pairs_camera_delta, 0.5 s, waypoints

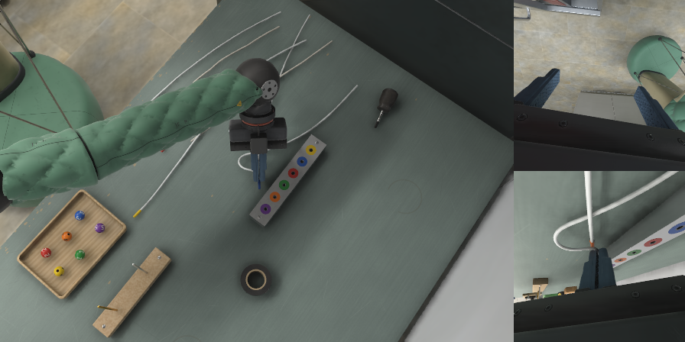R 4 7 1148, 2 83 56, 100 -5 3, 2. L -238 -765 1069, -2 28 96, -71 68 -21, 110. Camera 1135, 2 -28 -96

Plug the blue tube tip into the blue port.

R: position x=-23 y=+52 z=-34 rotation rx=+0.2 ry=-3.5 rz=-11.3 grip=-2 | L: position x=+0 y=+0 z=+0
